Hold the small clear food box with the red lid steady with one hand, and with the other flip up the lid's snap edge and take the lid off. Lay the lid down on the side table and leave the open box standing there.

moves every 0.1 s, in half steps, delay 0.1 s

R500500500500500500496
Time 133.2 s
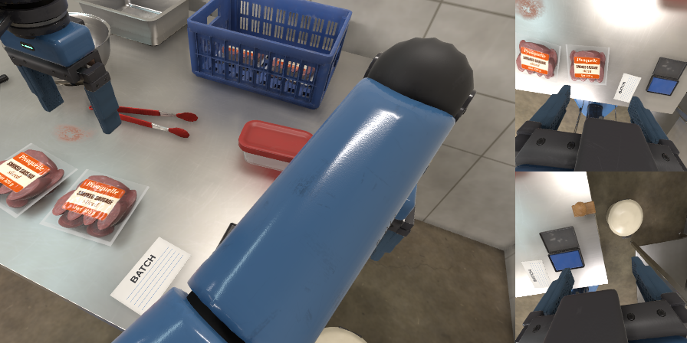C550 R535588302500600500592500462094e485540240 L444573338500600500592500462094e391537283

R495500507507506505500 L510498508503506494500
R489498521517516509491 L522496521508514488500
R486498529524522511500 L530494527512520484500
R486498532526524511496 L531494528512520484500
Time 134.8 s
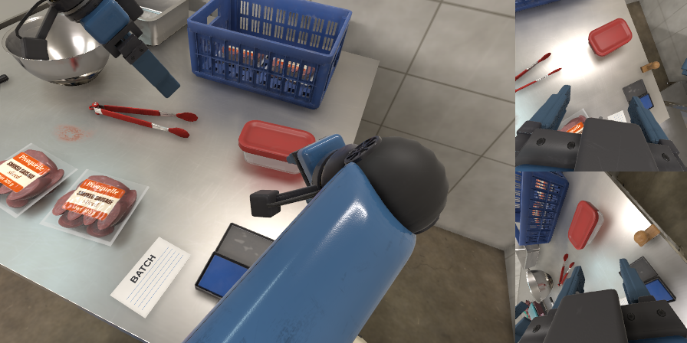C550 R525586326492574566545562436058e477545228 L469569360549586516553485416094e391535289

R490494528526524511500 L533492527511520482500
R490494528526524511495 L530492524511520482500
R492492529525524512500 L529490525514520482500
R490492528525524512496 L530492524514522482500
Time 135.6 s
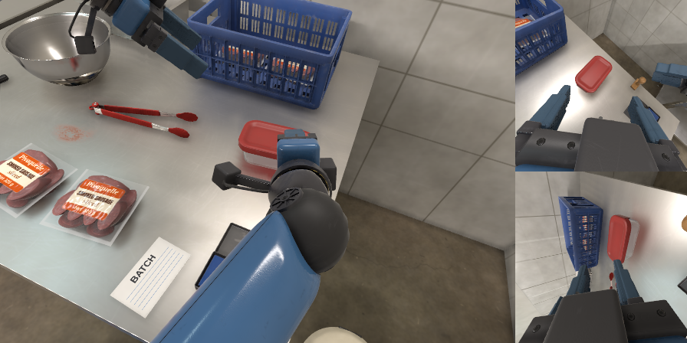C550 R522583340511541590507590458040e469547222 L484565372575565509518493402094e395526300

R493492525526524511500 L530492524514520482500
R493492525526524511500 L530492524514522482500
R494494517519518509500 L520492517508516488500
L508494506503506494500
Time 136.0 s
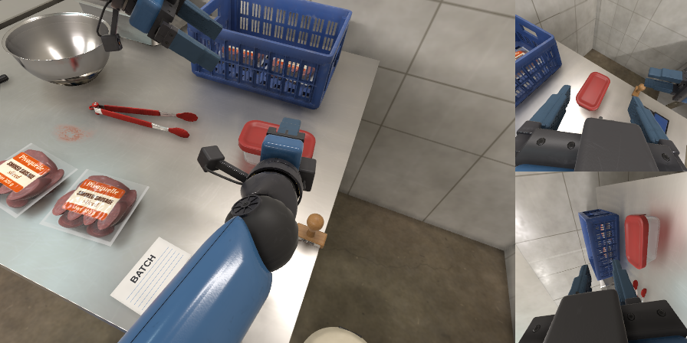C550 R520581345524526593494596474036e468547222 L490563377584555502503500400094e398517309

L500500500
hold
hold
R500500500
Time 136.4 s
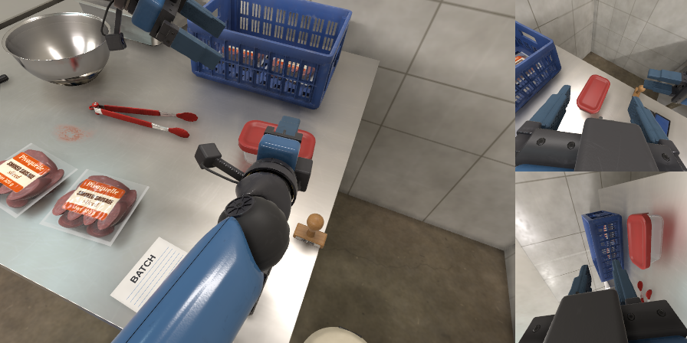C550 R520581345524526593493597475036e468547222 L490563377584554502502500400094e398516309

hold
L500502500
R500498500 L500504500
Re499512499 L501508499e500512500
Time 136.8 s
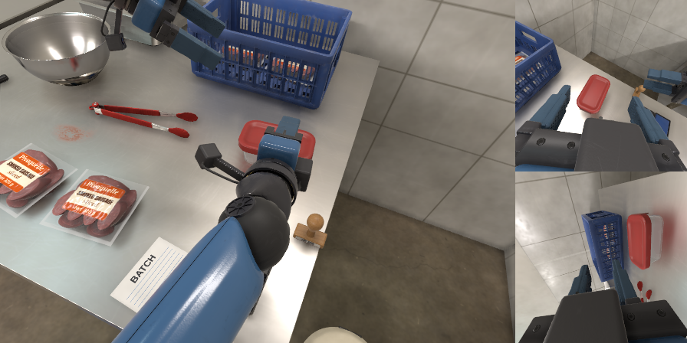C550 R520581345524526593493597475036e468547222 L490564377584555502502500400094e398516309

Re497518497 L501512499e500518500
Re497520497 L499516499e500520500
R500496500e497520497 L500518500e500520500
Re497524497 L500524500e500524500
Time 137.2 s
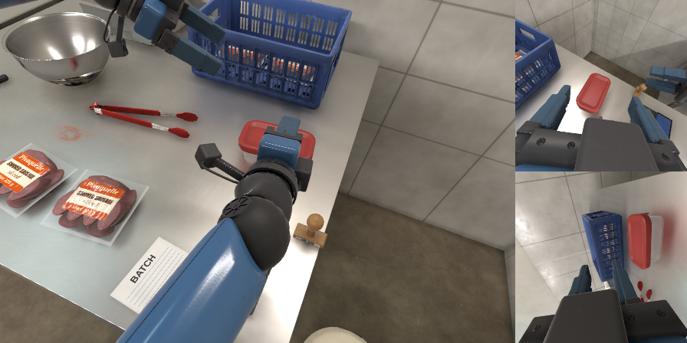C550 R520581345524526593493597475036e467550221 L490567377584555502502500400094e399519309

Re497528497 L500526500e500528500
Re497532497 L500528500e500532500
R500498500e499534499 L500530500e500534500
Re499536499 L500534500e500536500
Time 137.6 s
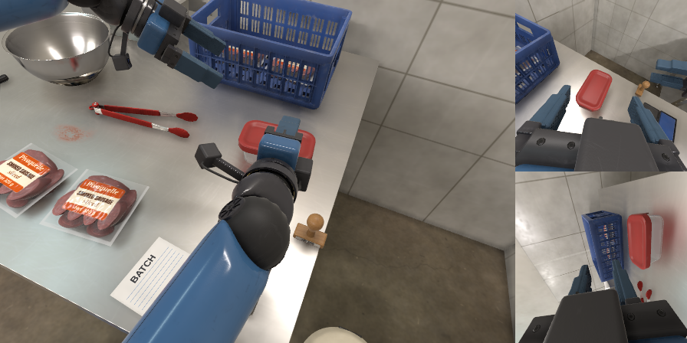C550 R520581345524526593493597475036e467557221 L490573377584555502502500400094e399525309

Re499538499 L500536500e500538500
Re500540500 L500538500e500540500
Re500540500 L500540500e500542500
Re501540501 L500542500e500542500
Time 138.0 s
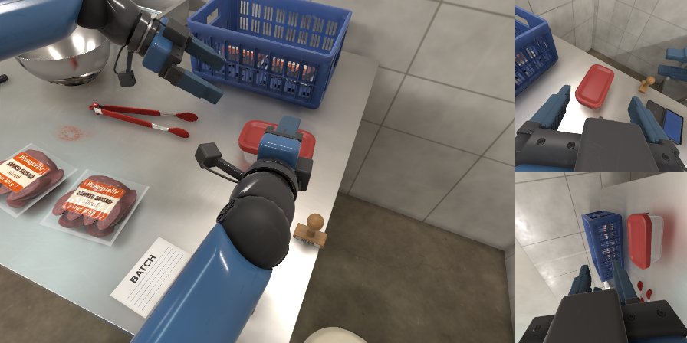C550 R520581345524526593493597475036e467567220 L490583377584555502502500400094e399536309

Re501540501 L500542500e500542500
Re501540504 L500542500e500542500
Re503540506 L499544499e500542500
Re503540506 L499544499e500540500
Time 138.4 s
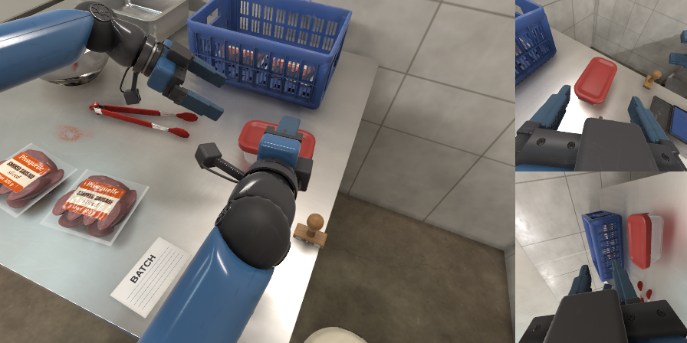C550 R520581345524526593493597475036e467574221 L490591377584555502502500400094e399543309

Re504538507 L500544500e500538500
Re504538507 L500544500e501538501
Re505538509 L500542500e500538500
Re505538509 L500540500e500540500
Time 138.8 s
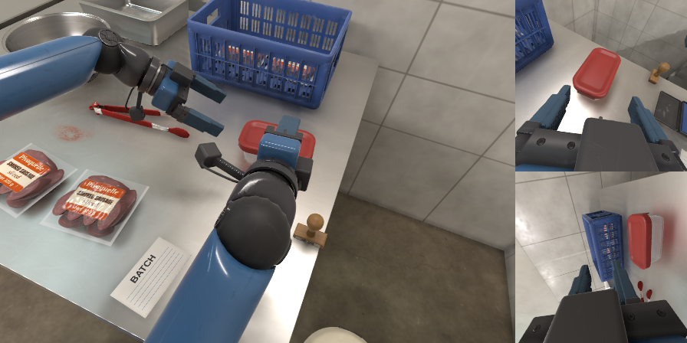C550 R520581345524526593493597475036e468585222 L490603377584555502503500400094e399553310

Re507538510 L500538500e500542500
Re507538510 L500538500e499542499
Re506538513 L500536500e499542499
Re506538513 L500534500e499544499
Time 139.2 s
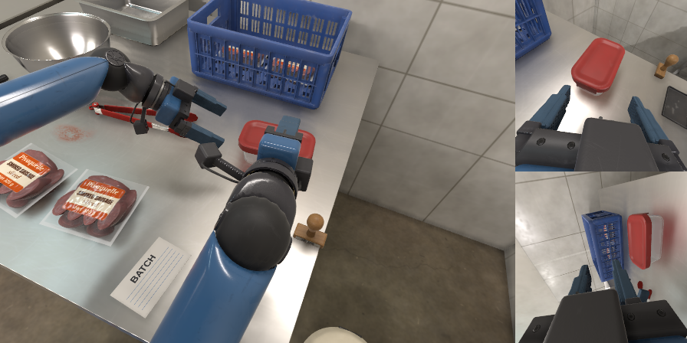C550 R520581345524526593493597475036e469594225 L490611377584555502502500400094e399563310

R500500500e508538515 L499532499e497546497
Re506534513 L499530499e499540499
Re505526512 L500526500e500530500
R500500500e505522509 L500524500e500524500
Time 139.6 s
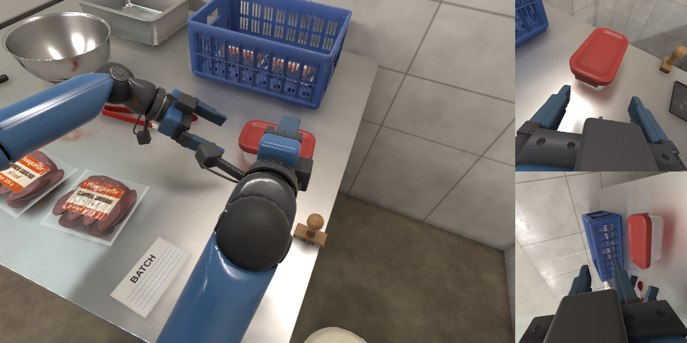C550 R520581345524526593493597475036e471601227 L490618377584555502502500400094e399571309

Re504518507 L500520500e500520500
Re504516507 L500518500e500518500
L500514500e500514500
L500510500e500510500
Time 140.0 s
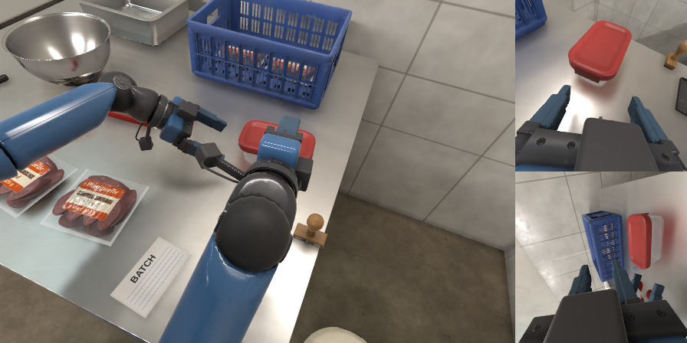C550 R520581345524526593493597475036e472605229 L490622377584555502502500400094e399575309

R500500500
L499502499
hold
hold
